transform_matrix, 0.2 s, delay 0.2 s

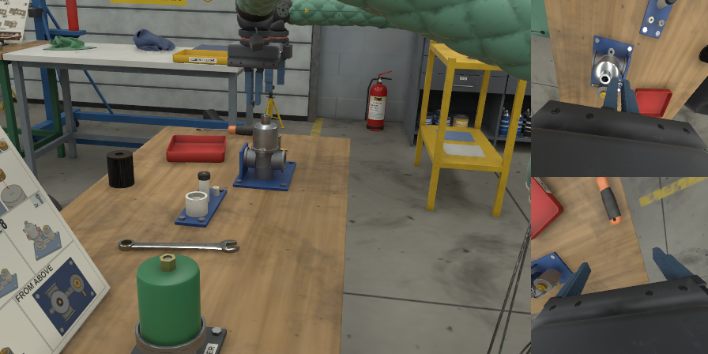R 821 -379 162, 0 0 -100, 0 -100 0, 110. L 768 -23 198, 0 0 -100, 99 14 0, 8. Camera 399 1098 467, 27 -89 -36, -95 -30 2
right matrix: 1.000 -0.001 -0.002 0.821 -0.001 -1.000 0.000 -0.379 -0.002 0.000 -1.000 0.162; gripper: 0.110
left matrix: -0.140 0.990 -0.001 0.768 0.990 0.140 0.005 -0.023 0.005 0.000 -1.000 0.198; gripper: 0.008

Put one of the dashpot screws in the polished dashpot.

right matrix: 1.000 -0.001 -0.001 0.822 -0.001 -1.000 -0.001 -0.379 -0.001 0.001 -1.000 0.162
left matrix: -0.139 0.990 -0.002 0.750 0.990 0.139 0.002 -0.078 0.002 -0.002 -1.000 0.156; gripper: 0.000
